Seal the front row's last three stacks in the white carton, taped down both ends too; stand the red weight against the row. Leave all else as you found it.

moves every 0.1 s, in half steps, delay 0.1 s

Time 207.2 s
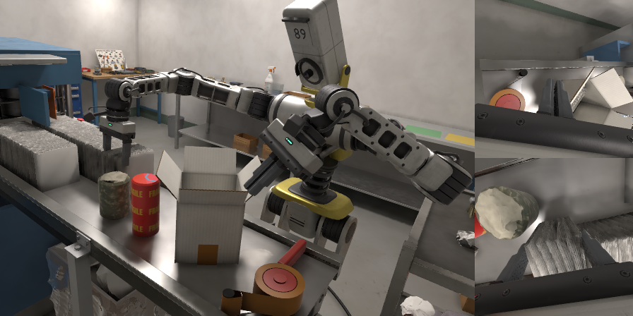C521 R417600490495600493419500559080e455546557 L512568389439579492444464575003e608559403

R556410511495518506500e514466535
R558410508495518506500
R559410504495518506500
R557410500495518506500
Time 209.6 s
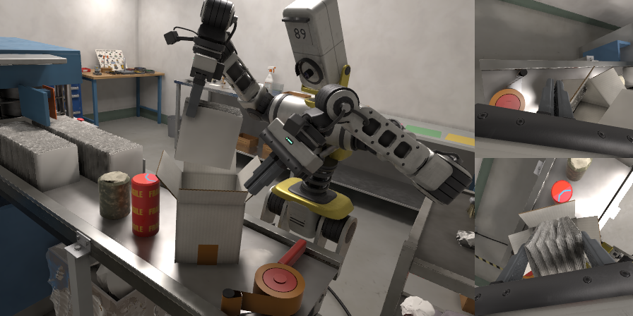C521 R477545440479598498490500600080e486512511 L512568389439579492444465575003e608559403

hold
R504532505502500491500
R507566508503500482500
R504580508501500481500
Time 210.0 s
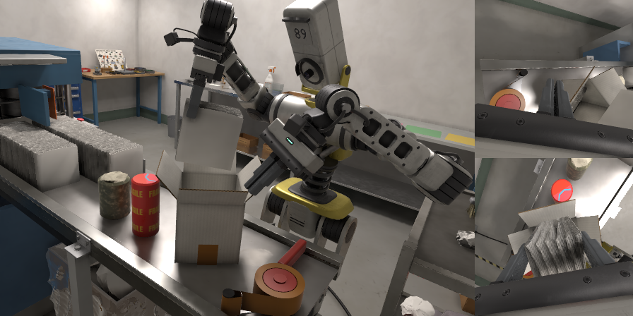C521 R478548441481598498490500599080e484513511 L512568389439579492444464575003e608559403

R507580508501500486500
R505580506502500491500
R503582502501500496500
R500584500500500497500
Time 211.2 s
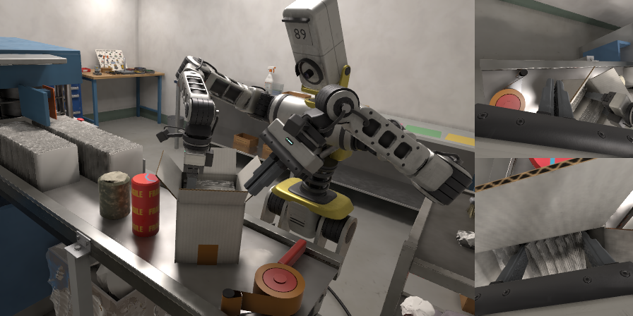C521 R479601442493600499490500599080e469533512 L512568389439579492444464575003e608559403

hold
hold
R500494500
R500468500
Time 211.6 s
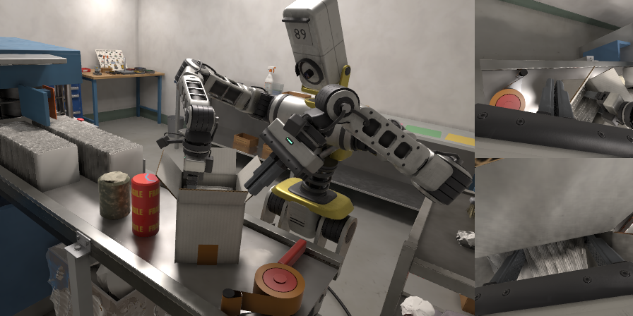C521 R479604442493600499490500599093e468535512 L512568389439579492444464575003e608559403

R500438500500500500496
R498418503500494500500
R496412505498488499493
R494414508498480499500
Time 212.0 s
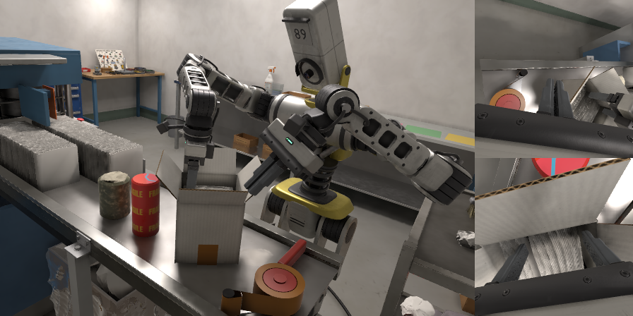C521 R479592443493600499488500599089e470530514 L512568389439579492444464575003e608559403

R495422511498472499496
R496444512497466498500
R499466512498460496496
R499480514498454496500
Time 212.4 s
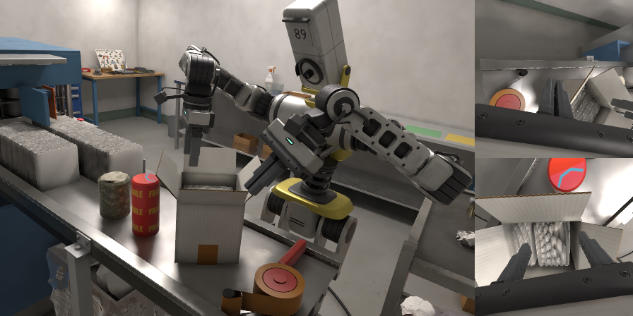C521 R478576445495600495468503595078e470525519 L512568389439579492444464575003e608559403

R501490516498452496500
R503496517498450496500
R504500515499450494496e489506519
R503500517499450494500
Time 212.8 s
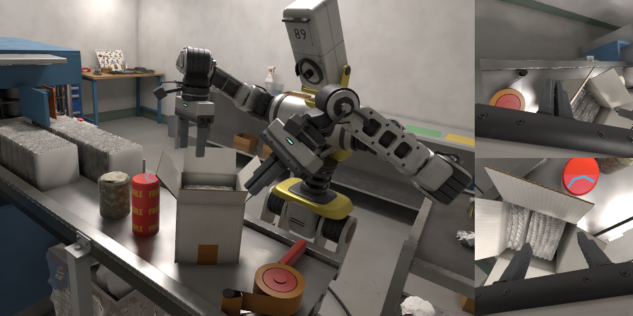C521 R478573448500600493436506577074e467527523 L512568389439579492444464575003e608559403

R503500517498448496500
R503500517496448495500
R503500517498450493500
R503500517499450494500
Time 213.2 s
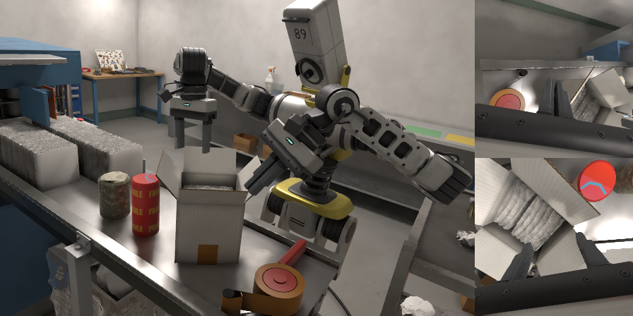C521 R479573452507599492412510546070e464529527 L512568389439579492444464575003e608559403

R503500517498448496497
R503500520496448495500
R503500520495450496496
R503498517492450497500
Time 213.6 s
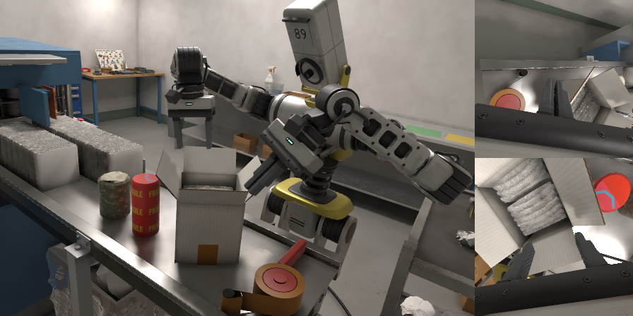C521 R479573456513599495401514509067e461533529 L512568389439579492444464575003e608559403

R501498516492450497496
R501500516491450496500
R503500517488450496500
R503500517488450496500e493508520
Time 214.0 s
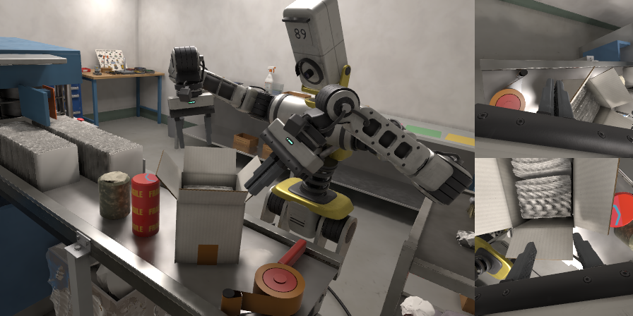C521 R480573460518598494406516470060e459536532 L512568389439579492444464575003e608559403

R503500517488450496496 L493500502498502499500
R503498517488450496500 L459506515494512498500
R503500517487450498500 L421512526490520500500
R500500517487450498500 L404514533488524499500
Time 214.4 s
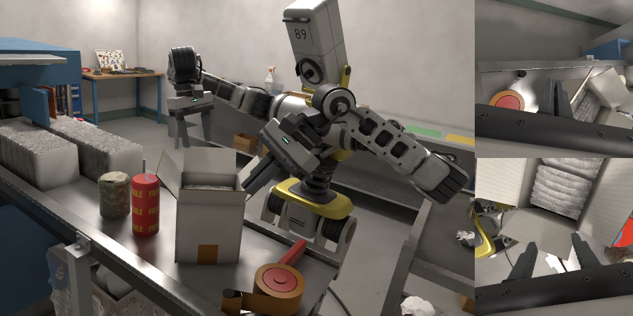C521 R480572463523597493425513435056e458538536 L508568390439579493447466578003e605559403

R500500517488450496500 L411512534488522499500
R503498517488450496500 L446508520492514501500
R504500518488450496500 L484504505
R504498518488452496500
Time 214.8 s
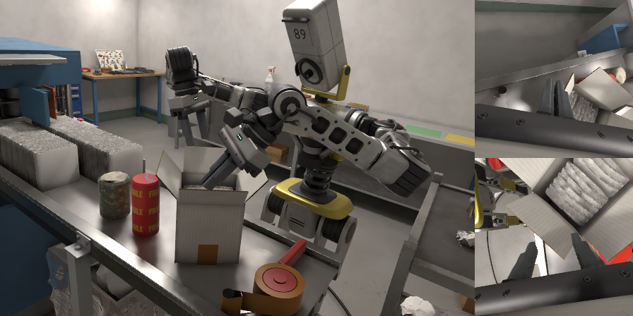C521 R480572467528596493455507411056e456542539 L490571397439579496460473587003e589558407

R503498517488454496500
R500500510494472498500
hold
R501500498500498500500
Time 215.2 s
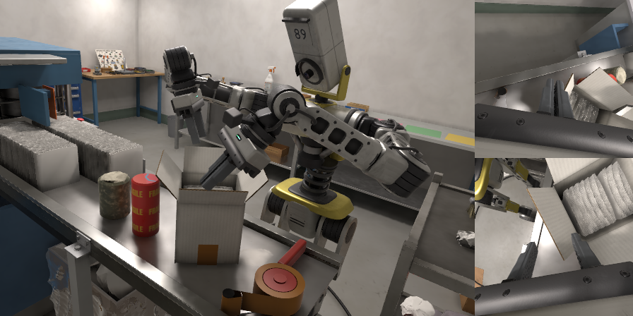C521 R481572471532594495485500401056e455545541 L491571397438579496460473588003e589558406

hold
hold
hold
hold
R502530494500500500497e499504502 L500530510
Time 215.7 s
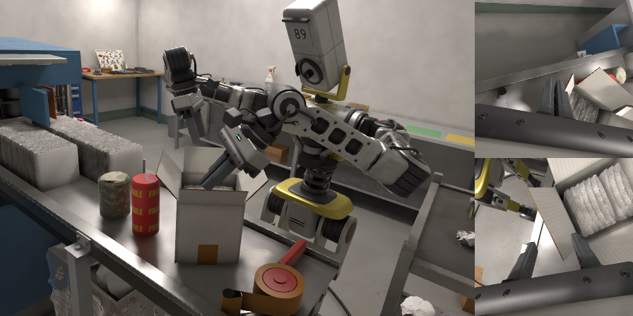C521 R481572470532594495486500401056e455545540 L491571397438579496460473587003e590558406

R503554482500500500497 L500556527
R505542459 L497544552
R507516436 L493514574e497500500
R507502426 L493504584500502500500
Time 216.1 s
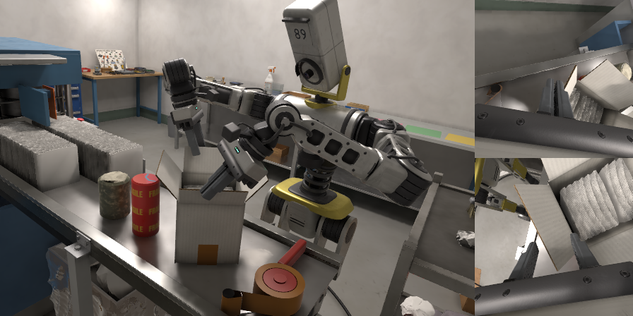C521 R482580466533594496486500401053e455547537 L490578403438578496460473587003e591563406

R507500426 L491508583500506503500
R507502443 L492524568503516510500
R503504462 L494540552504524515500
R503506470 L497546535502524514500
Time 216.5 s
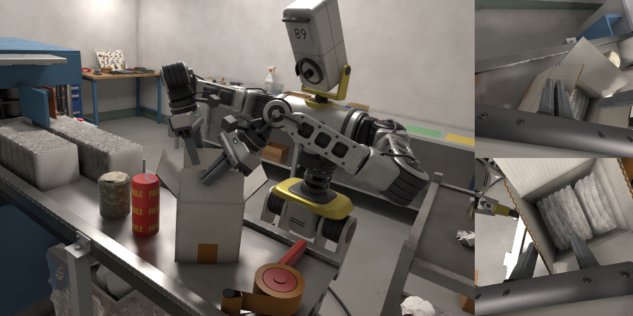C521 R483580451533594496486501401054e459546523 L489580420435576499466471589003e591564406

R504510468 L499552522502520511500
R504522458 L500538507501512506500
R505536449 L500518500
R505546459
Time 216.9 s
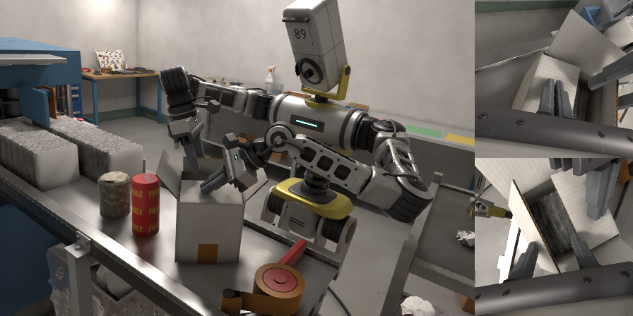C521 R484582444533594496486501401054e462547517 L488588425428569509481468593003e595573406

R503548475
R501532488
R499516494
hold
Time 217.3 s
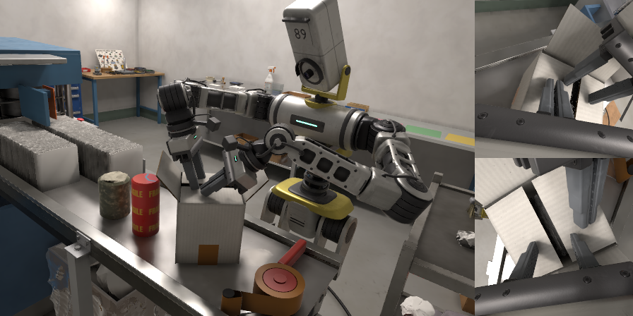C521 R485590439533594496486500401053e464550512 L488589425429569510481468593003e595573406

hold
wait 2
L500500497
L498500496
hold
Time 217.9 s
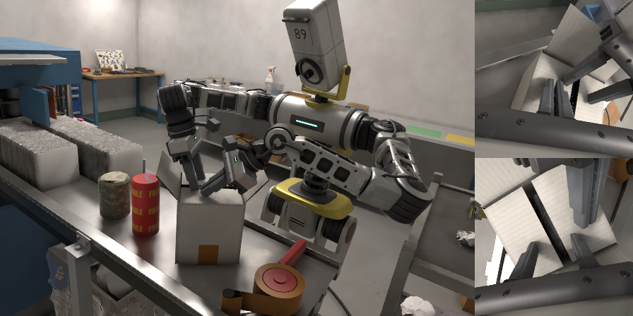C521 R485591438532594496486500401053e464550512 L488589425429570510481468593003e595573406

hold
hold
L526468505498494493500
L555436510493490485500
L567426514490488483500
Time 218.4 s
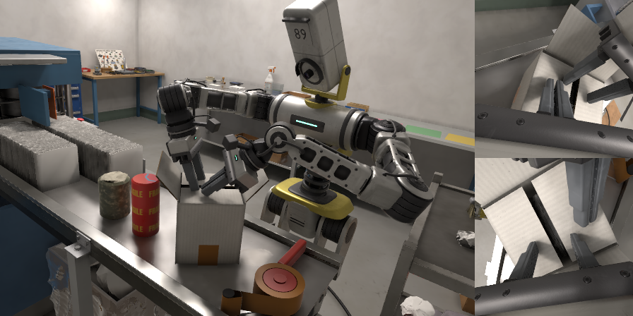C521 R485591438533594496486500401053e464550512 L490586425430571508479469593003e595571406

L569438518491486486500
L574454524488486489500
L582470530487488491500
L588484535486488492500
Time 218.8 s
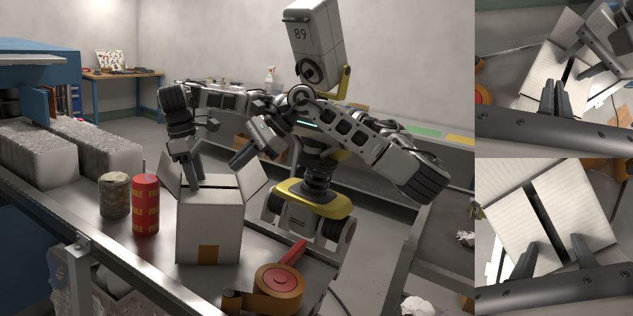C521 R485591438533594495486500401053e464550512 L506572430437578496467479592003e600559404

L589492538486488495500
L580504536488490496500
L566516531488492496500
L535536520491494498500
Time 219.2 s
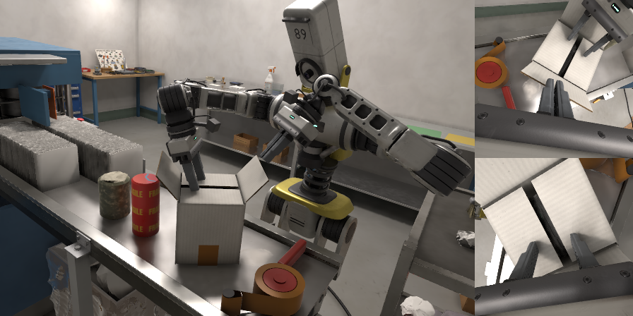C521 R485591438532594495486500401053e464550512 L525570438441579482459490591003e607554403

L498552509496498499500
L461540499496500499500e470514500
L434516491493502502500e455500504
L422504488492502504500
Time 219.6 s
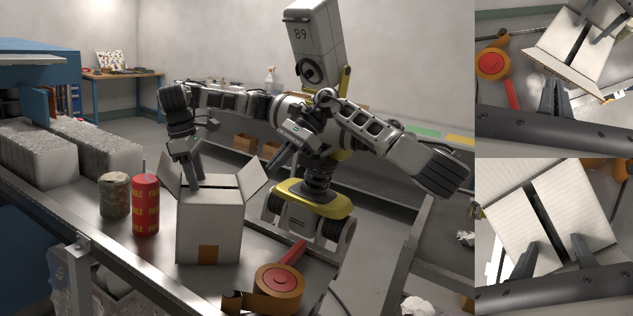C521 R485591438532595495486500401053e464550512 L526578440442578476456495590003e605556403

L421502486492502504500
L429516482493500502500
L441532476496500502500
L459544475
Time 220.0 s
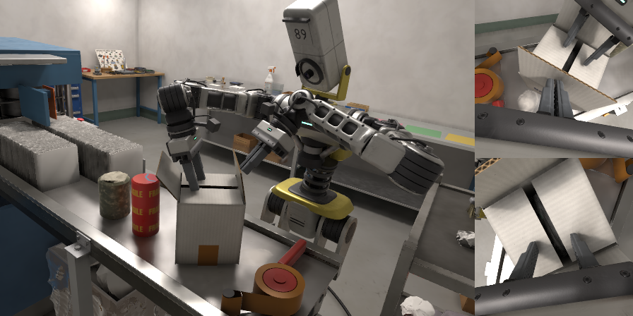C521 R485591438532594495486500401053e464550512 L509580438440575472457500590003e594556405

L476550475
L490548483
L499540487
L502526491
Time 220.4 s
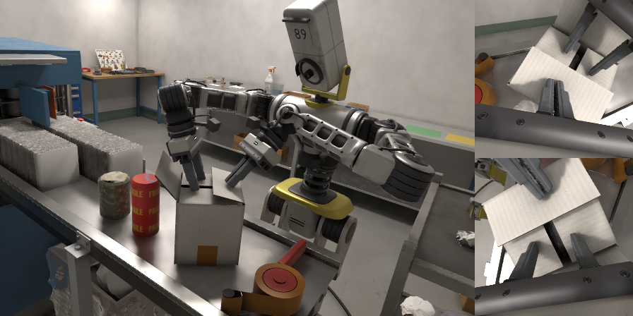C521 R485591438532594495486499401053e464550512 L503588434438574472458499591004e592561406

hold
hold
R492472494499514494497
R484440488498528489493
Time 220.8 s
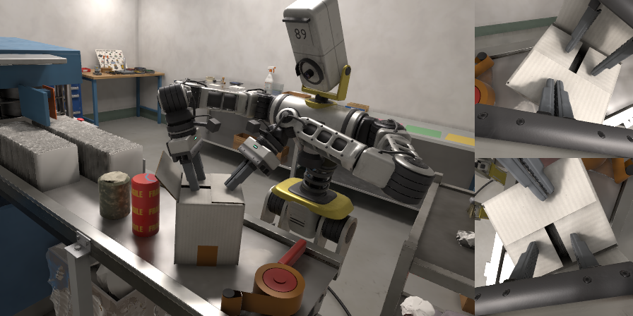C521 R485591438532594495486499401053e464550512 L503589434438573472458499591003e593562406

R478428486497532488500
R475438484495532486500
R466450485493532485500
R459462485492532484500
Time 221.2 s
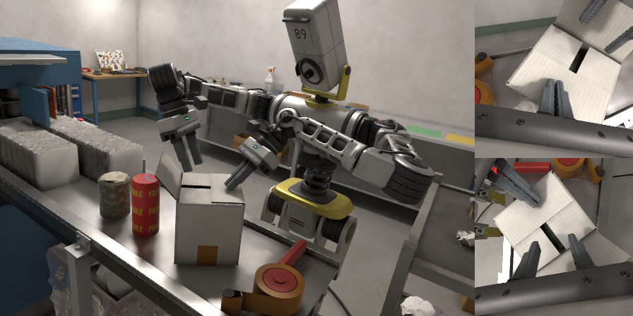C521 R480577436538591484464499407046e464546513 L503589434438573472458499591003e593562406

R449476485491530486500
R443486486491530486500
R441492486488530486500
R438496487488530486500
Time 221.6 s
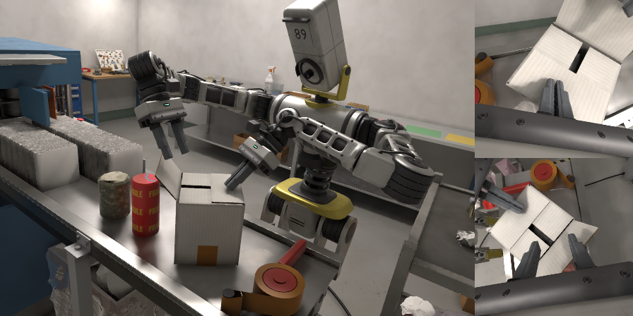C521 R470570433543585468442499418046e462546517 L503589434438573472458499591003e593562406

R438498487489530487500
R438502487489528487500e491506516
R449516488491522488500
R465532490494516491500
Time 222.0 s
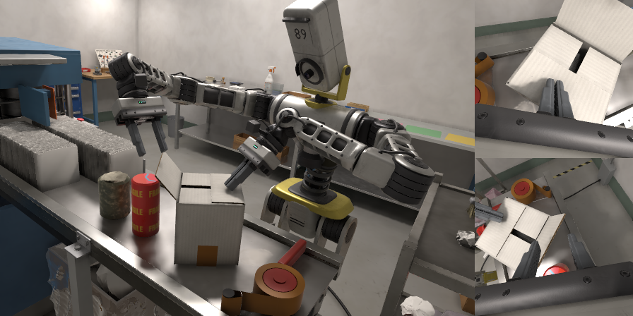C521 R457569430542576451425499433046e460548521 L503589434438573472458499591003e593562406

R496544492496506495500
R528544496497494498500
R560526497497484498500
R587514497500474497500
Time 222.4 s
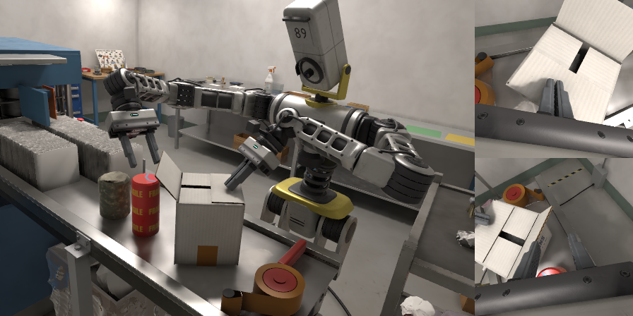C521 R455576429543572446422499438045e458554524 L503589434438573472458499591003e593562406

R601526495503468500500
R595546493504468501500
R581540488498468499500
R570534489497466498500
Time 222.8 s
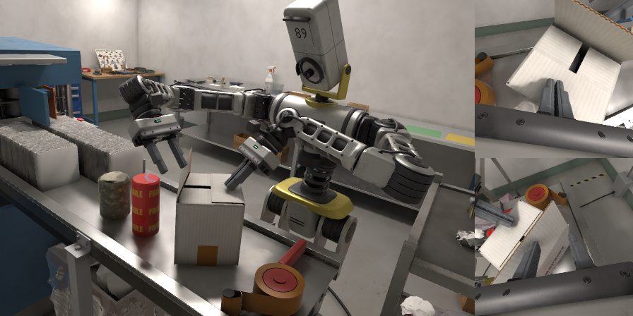C521 R473579429555570455436501423046e458557522 L503589434438573472458499591003e593562406

R565534486497466498500
R557536483497470498500 L502518494
R555526483500482497500
R551516485
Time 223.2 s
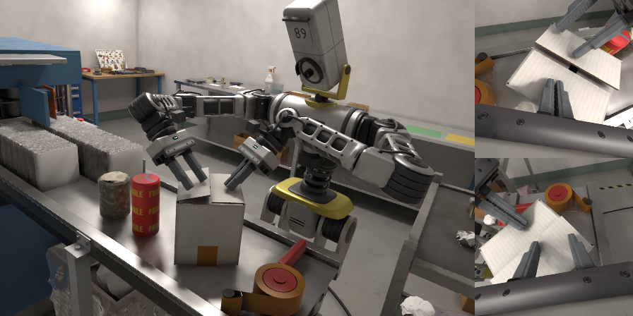C521 R486586427565569468456500410046e461561515 L502589434438573472458499591003e593562406

R535516489500498500500
R518518493 L505514494501498496506
R505516496 L518492493
R498514499 L534470490502494494518
